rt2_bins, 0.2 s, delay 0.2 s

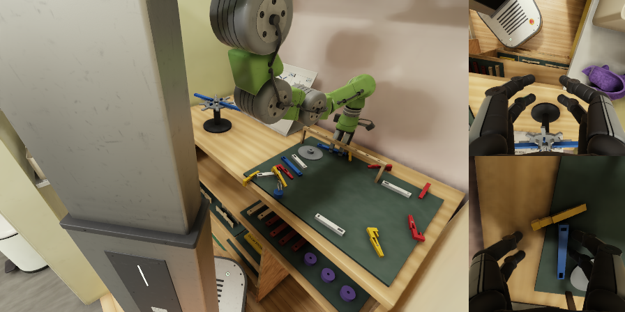R 452 -553 25, 0 0 -100, -88 48 0, 77, tips 19 -46 147, 18 47 147, -18 47 147, -18 -47 147. L 365 140 156, 10 -6 -99, 56 83 0, 38, tips 18 27 147, 18 -27 147, -18 -27 147, -18 27 147. Base. Camera -394 -249 558, 79 13 -60, 16 -99 0

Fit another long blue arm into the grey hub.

0 128 128 128 128 128 128 139 128 135 128 128 121 128 128 121 128 128 135 128 128 128 128 128 128 128 179 128 128 128 128 128 128 128 128 128 128 128 128 128 128 128
